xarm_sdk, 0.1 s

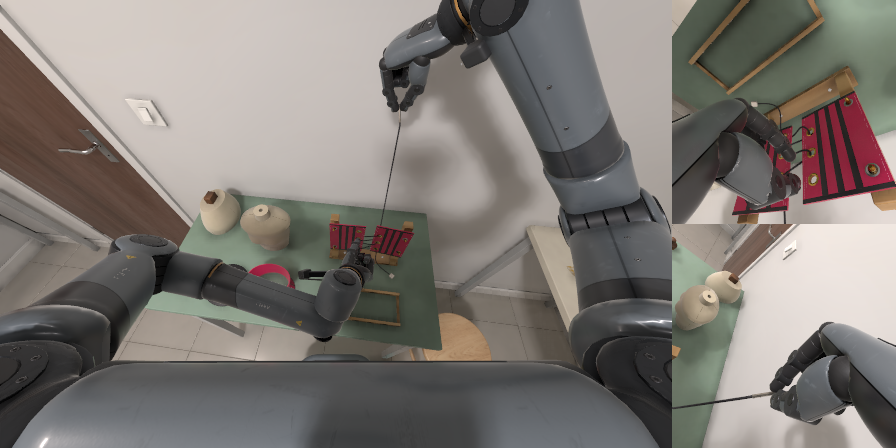R 550 -121 1351, 23 -16 -96, 51 86 -2, 0, tips 16 39 124, 24 52 125, 6 45 65, -13 42 57. L 422 -63 1023, 97 -22 -15, 21 30 93, 4, tips 17 -32 124, 25 -62 125, 6 -44 75, -13 -41 66. Head 0 56. Camera 122 0 1575, 56 0 -83, 0 -100 0
right.set_servo_cartesian([549.9, -120.6, 1350.7, -178.9, 16.1, 149.8])
right.set_gripper_position(0)
right.move_thumb(16.3, 39.0, 123.6)
right.move_index(24.0, 52.5, 125.0)
right.move_middle(5.6, 44.9, 64.6)
right.move_ring(-13.5, 42.0, 57.2)
left.set_servo_cartesian([421.7, -62.7, 1022.8, 99.0, 19.7, 80.5])
left.set_gripper_position(39)
left.move_thumb(16.9, -31.7, 123.6)
left.move_index(24.8, -61.6, 124.9)
left.move_middle(5.6, -43.6, 75.2)
left.move_ring(-13.1, -40.6, 66.3)
head.move(-0.1, 55.7)

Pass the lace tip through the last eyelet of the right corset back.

right.set_servo_cartesian([551.8, -120.6, 1337.7, -178.1, 14.2, 150.0])
right.move_thumb(18.5, 46.1, 121.5)
right.move_index(23.0, 44.2, 121.7)
right.move_middle(5.6, 45.0, 64.5)
right.move_ring(-13.3, 42.1, 57.1)
left.set_servo_cartesian([421.5, -62.5, 1022.9, 99.0, 19.7, 80.5])
left.set_gripper_position(40)
left.move_index(25.0, -61.3, 125.2)
left.move_middle(5.6, -43.7, 74.4)
left.move_ring(-13.2, -40.5, 66.1)
